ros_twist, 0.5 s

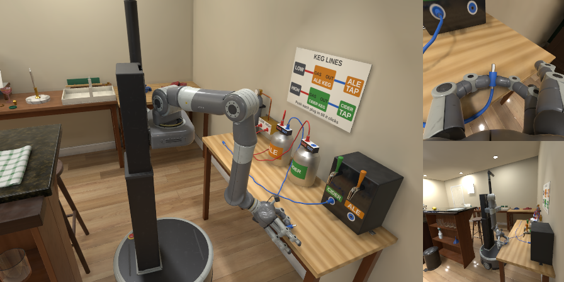R 493 -446 772, 77 -43 -48, -48 -87 1, 8, tips 0 -18 156, 30 94 177, 0 13 159, -30 94 177. Base. Camera -102 -1112 1610, 28 84 -47, 95 -30 4

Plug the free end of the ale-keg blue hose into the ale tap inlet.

twist: {linear: {x: 0.002, y: 0.000, z: 0.003}, angular: {x: -0.34, y: -0.60, z: 0.01}}
gripper: {position: 0.000}
thumb: {thumb_x: 0.000, thumb_y: 0.000, thumb_z: 0.000}
index: {index_x: 0.000, index_y: 0.000, index_z: 0.000}
middle: {middle_x: 0.000, middle_y: 0.000, middle_z: 0.000}
ring: {ring_x: 0.000, ring_y: 0.000, ring_z: 0.000}
cmd_vel: {linear: {x: 0.000, y: 0.000}, angular: {z: 0.000}}
